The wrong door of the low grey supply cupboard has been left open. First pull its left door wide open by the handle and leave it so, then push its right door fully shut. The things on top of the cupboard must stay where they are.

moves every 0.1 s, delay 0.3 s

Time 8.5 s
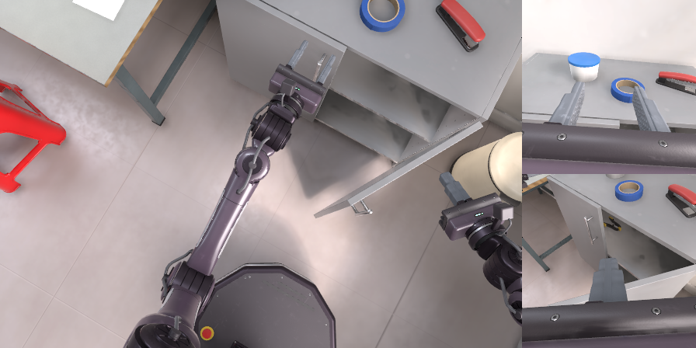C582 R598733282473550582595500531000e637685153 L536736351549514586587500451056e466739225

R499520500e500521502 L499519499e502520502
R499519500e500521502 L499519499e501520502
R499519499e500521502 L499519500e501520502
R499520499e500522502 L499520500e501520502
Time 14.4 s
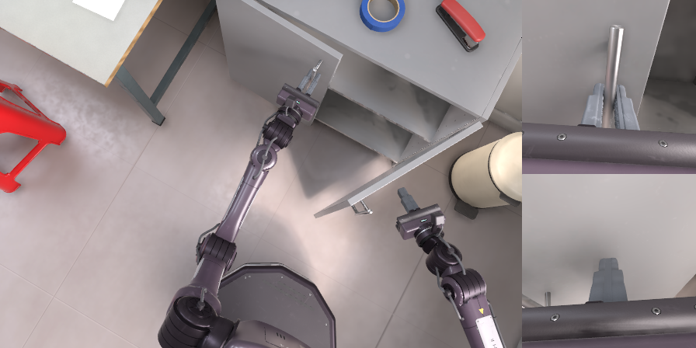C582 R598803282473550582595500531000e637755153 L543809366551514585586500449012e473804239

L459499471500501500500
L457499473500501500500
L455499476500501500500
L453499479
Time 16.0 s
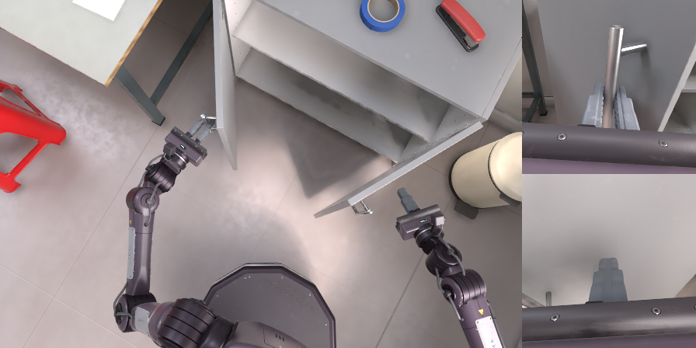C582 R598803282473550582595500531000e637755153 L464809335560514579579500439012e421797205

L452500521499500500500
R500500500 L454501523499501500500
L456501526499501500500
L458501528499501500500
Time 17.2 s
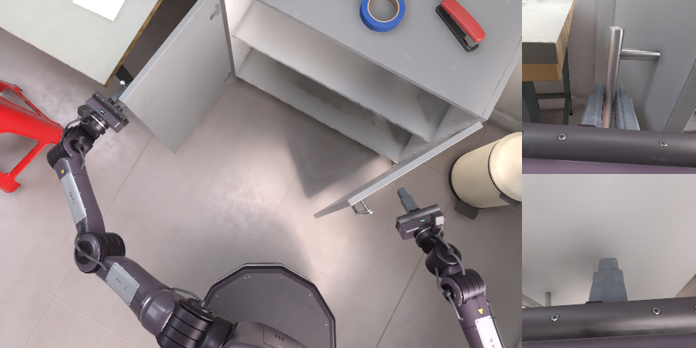C582 R598803282473550582595500531000e637755153 L415809359565513575575500434012e410767245

hold
L501501500
hold
hold
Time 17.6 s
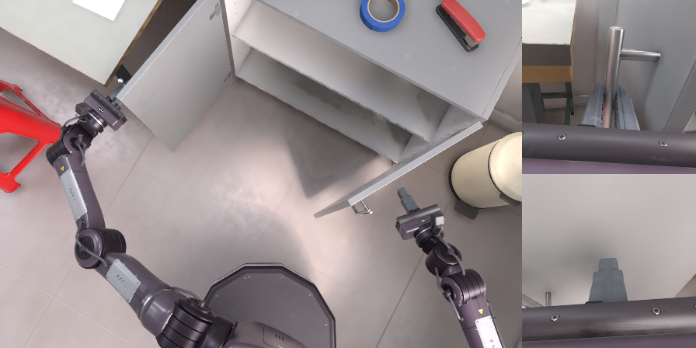C582 R598803282473550582595500531000e637755153 L414809359565513575575500434012e411767245

L501501500499499500513
hold
hold
hold
L501499499
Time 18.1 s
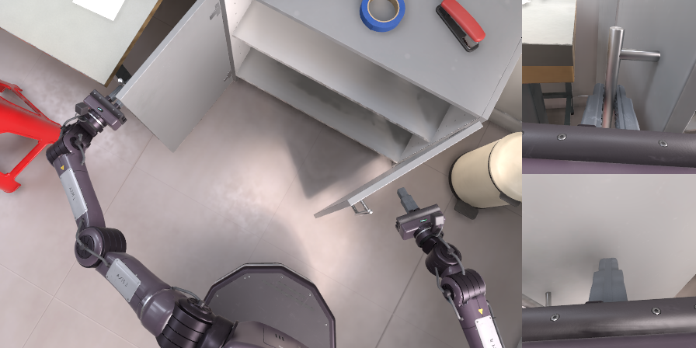C582 R598803282473550582595500531000e637755153 L414809360565513575575500434012e411767245

hold
L499498496
L492497487
L485495478
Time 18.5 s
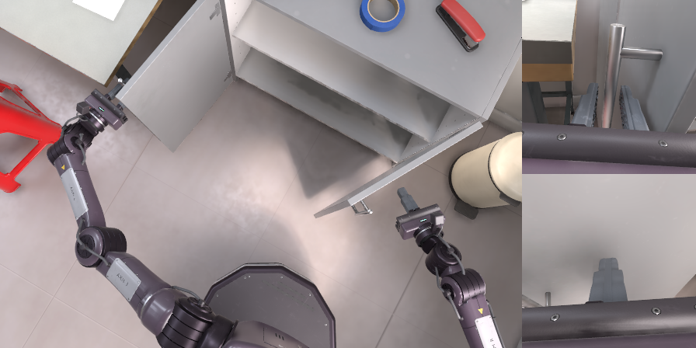C582 R598803282473550582595500531000e637755153 L415809360565513575576499435025e411767245

L484495475500497500500
L486495477500494500500
L486495478500493500500e494518464
L487493476501492500512e496520460
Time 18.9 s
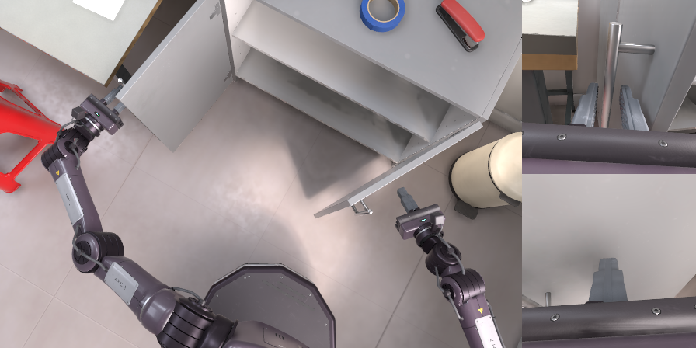C582 R598803282473550582595500531000e637755153 L411809355565514575576499435025e408768241

L487493467501489500500
L487493461501486500540
L492492464501486500540
L499493474501490500536
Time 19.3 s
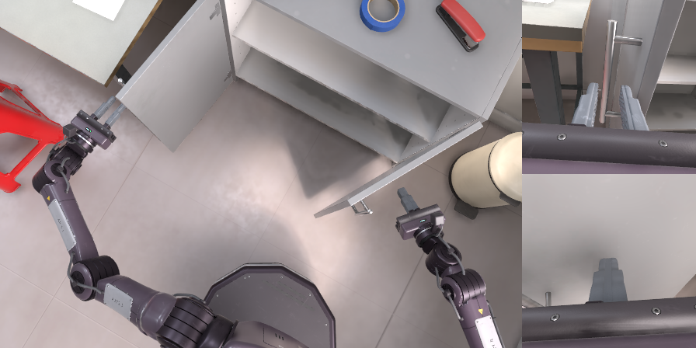C582 R598803282473550582595500531000e637755153 L404807343555514583583499445025e406780218

L501497487501495500500
hold
L501499500
hold
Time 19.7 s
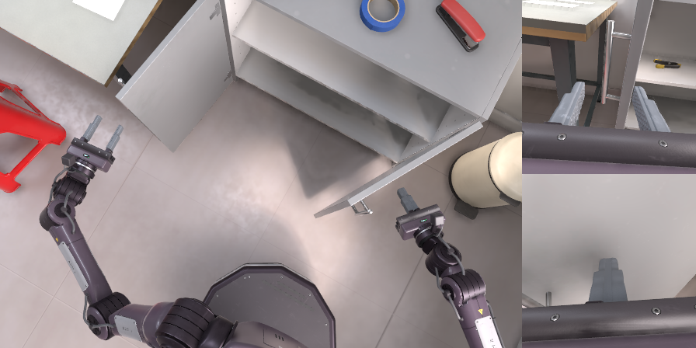C582 R598803282473550582595500531000e637755153 L401805330540514591592500460063e412789202

R499499500
R497500506
R495501511
R495501510
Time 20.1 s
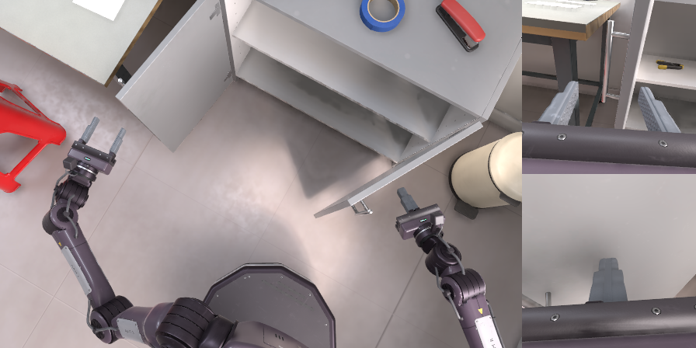C582 R598803282473550582595500531000e637755153 L401805330538514591592500461070e413790201

R496501508
R496500507501501500500
R495500508
R494500510500503500500
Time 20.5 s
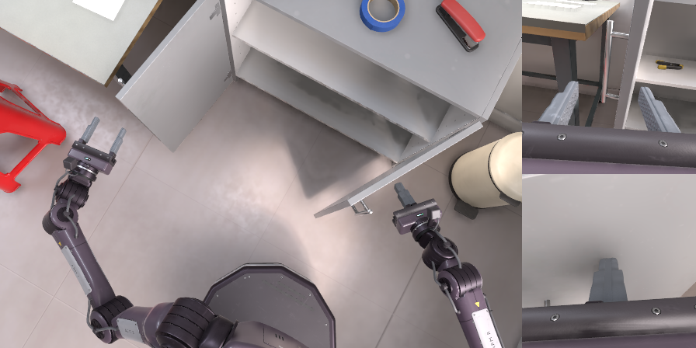C582 R596804286473550582595500531000e636756157 L401805330539514591592500461070e413790201

R492500516500505500500
R489499522500507500500
R487499528500509500500e490506530
R487499535500511500500e485507538
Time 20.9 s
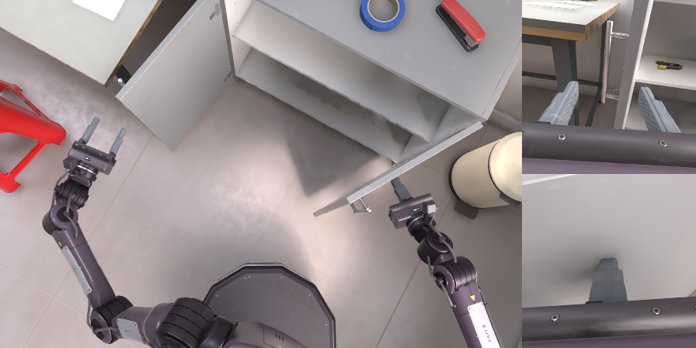C582 R594804290475550583596500529000e635758161 L401805330539513591592500461070e413790201

R488499541501512500500e480508542
R492499543501513500500e476507543
R495499544500513500500e472505543
R499499544500514500500e468503542
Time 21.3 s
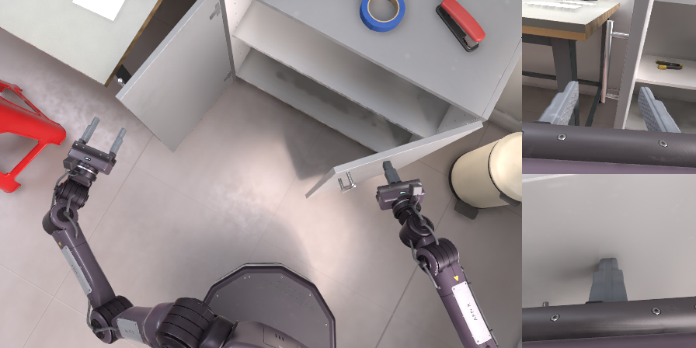C582 R589804303486550585599500516000e630761175 L401805330539513591592500461070e413790201

R503499544500514500500e465501541
R507499544500513500500e462498539
R510498541501513500500e459495538
R511498534501511500500
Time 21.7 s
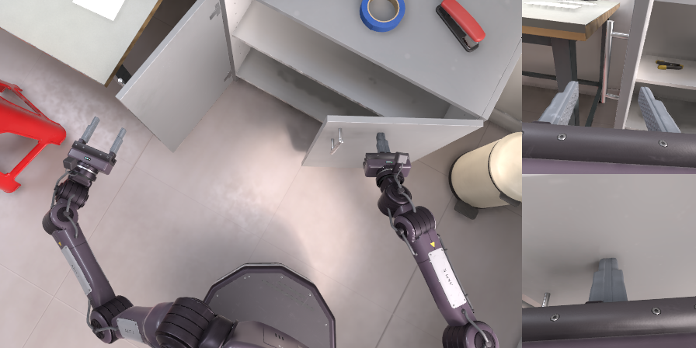C582 R587804326506550586600500493000e615763198 L401805330539513591592500461070e413790201

R511498526500509500500
R510499517500507500500
R508499512500505500500
R507498508501503500500
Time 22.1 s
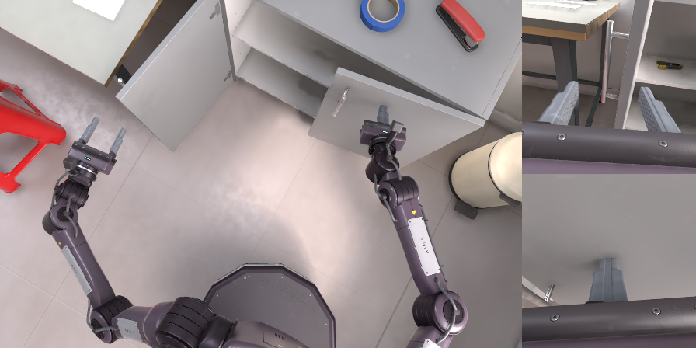C582 R591804343521550584597500476000e598761211 L401805330539514591592500461070e413790201

R504498505501502500500
R504499503
hold
hold
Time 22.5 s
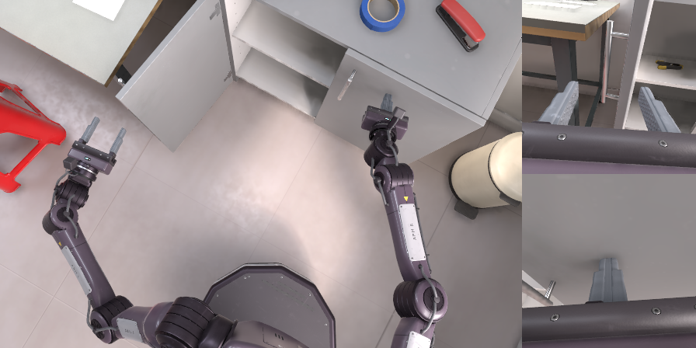C582 R593804348526550583595500470000e592759215 L401805330539513591592500461070e413790201

R504499502 L501499500
hold
hold
R501497493
R497495482500500499523
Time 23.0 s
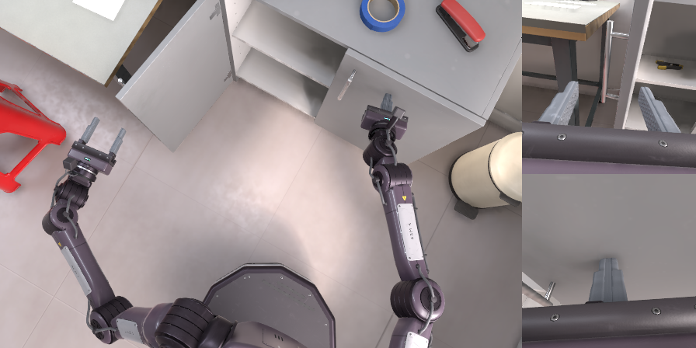C582 R593804348527550582595500469000e591759215 L401805330539513591592500461070e413790201

R491495470
R489492463501500500540e533507478
R488492460501500501540e531506476
R488492461500499500540e525506478 L500499499
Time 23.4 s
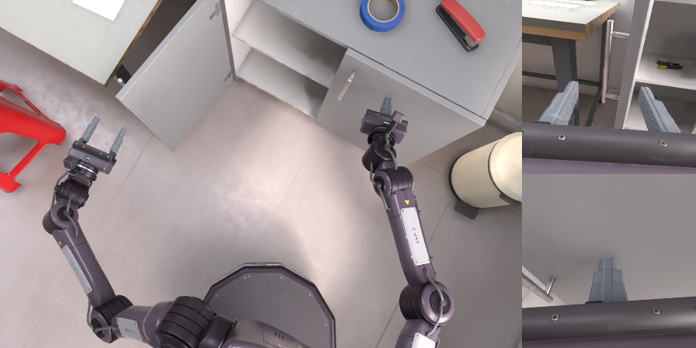C582 R591803342528550582595499468000e600762210 L401805330539513591592500461070e413790201

R490494467500499500540e518505482 L500499500
R493495474500500500538
R496497485
hold
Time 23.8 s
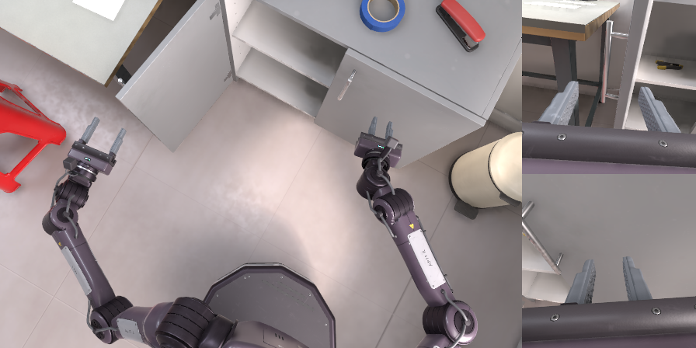C582 R586800326527549583595500469046e612764200 L401805330539513591592500461070e413790201

hold
hold
hold
hold
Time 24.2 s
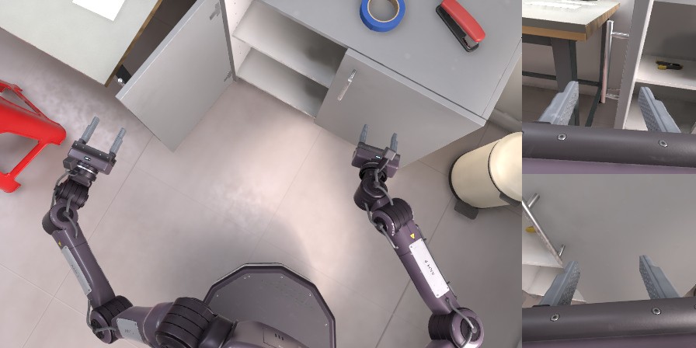C582 R585799322527549583595500469070e613765198 L401805330539513591592500461070e413789201

R501498499
hold
hold
R501499499
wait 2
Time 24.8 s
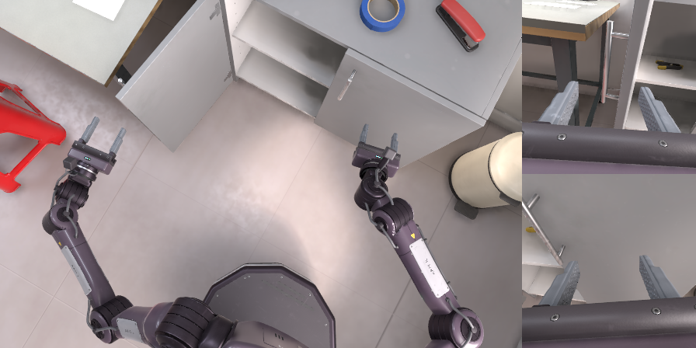C582 R585799322527549583595500469070e614765198 L401805330539513591592500461070e413789201

hold
hold
hold
hold
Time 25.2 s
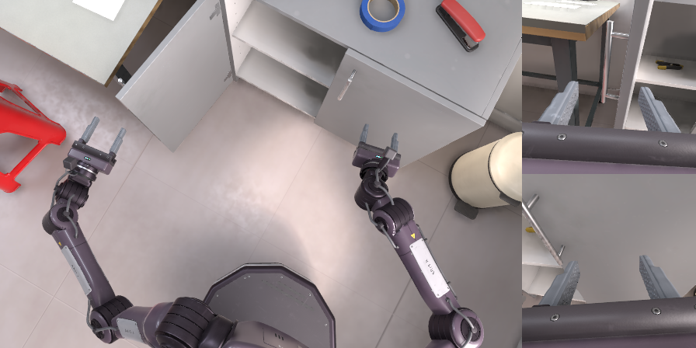C582 R586799322527549583595500469070e614765198 L401805330539513591592500461070e413789201

hold
hold
hold
hold
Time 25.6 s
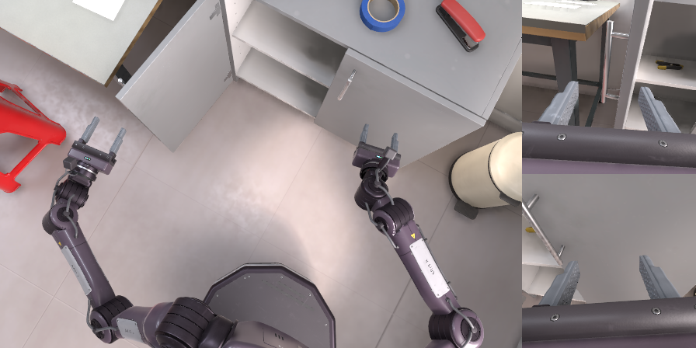C582 R586799322527549583595500469070e614765198 L401805330539513591592500461070e413789201

done
